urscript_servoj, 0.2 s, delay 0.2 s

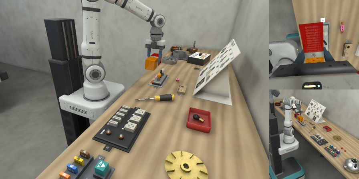R joints -40 -3 119 0 64 -50, 340 238 136, 0 0 -100, 100 1 0, 57. Torso joints 368. Base. Camera 609 -700 423, -34 82 -46, 91 40 3
servoj([-0.7036, -0.0492, 2.0784, 0.0020, 1.1104, -0.8750])
rq_move(123)
set_torso([0.368])
set_base([0.000, 0.000, 0.0000])

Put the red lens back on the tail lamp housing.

servoj([-0.6219, 0.0900, 2.0352, -0.0043, 1.0094, -0.9542])
rq_move(130)
set_base([0.000, 0.000, 0.0001])
